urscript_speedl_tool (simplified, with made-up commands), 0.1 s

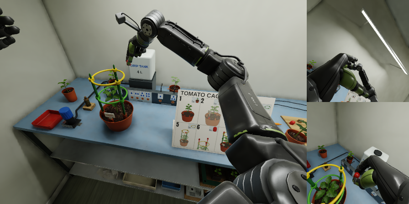R -118 231 578, -41 91 -1, -22 -9 97, 15, tips 14 32 125, 18 63 127, 3 61 127, -10 40 66, -22 39 60. L -254 42 203, 98 -7 19, 20 34 -92, 96, tips 15 12 123, 21 -106 124, 4 -106 125, -13 -107 122, -28 -104 102. Base. Head -30 40. Camera 1422, 0 64 77, 100 0 0

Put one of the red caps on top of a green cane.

right: speedl(in_tool([0.162, 0.067, 0.021, 0.22, 0.05, -0.56]), a=5)
right: rq_move(255)
right: set_thumb([0.000, 0.000, 0.000])
right: set_index([0.000, 0.000, 0.000])
right: set_middle([0.000, 0.000, 0.000])
right: set_ring([0.000, 0.000, 0.000])
right: set_little([0.000, 0.000, 0.000])
left: speedl(in_tool([-0.001, 0.000, -0.004, 0.00, 0.00, 0.00]), a=5)
left: rq_move(0)
left: set_thumb([0.000, 0.000, 0.000])
left: set_index([0.000, 0.000, 0.000])
left: set_middle([0.000, 0.000, 0.000])
left: set_ring([0.000, 0.000, 0.000])
left: set_little([0.000, 0.000, 0.000])
set_base([0.000, 0.000, 0.00])
set_head([0.00, 0.00])
